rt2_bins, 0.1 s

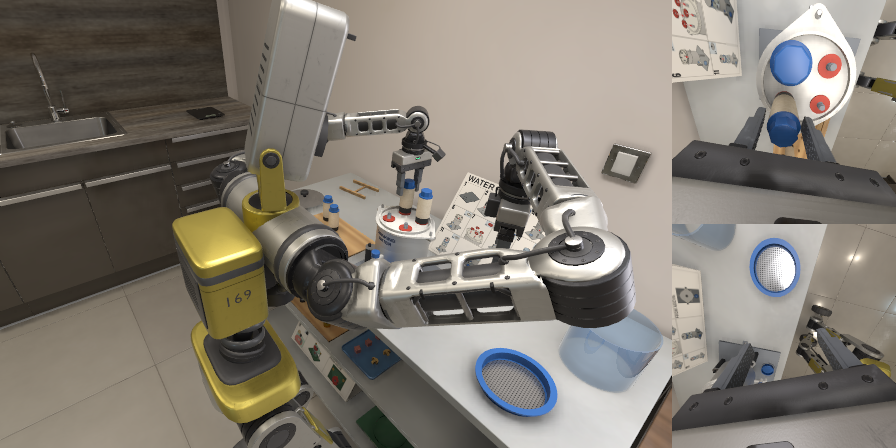R 398 -255 353, 0 0 -100, -87 -50 0, 88. L 546 142 283, 1 0 -100, -100 8 -1, 50. Base. Camera -202 -550 767, 49 70 -53, 83 -56 3

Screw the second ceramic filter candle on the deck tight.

0 128 128 128 128 128 128 52 128 128 128 128 128 173 139 128 128 128
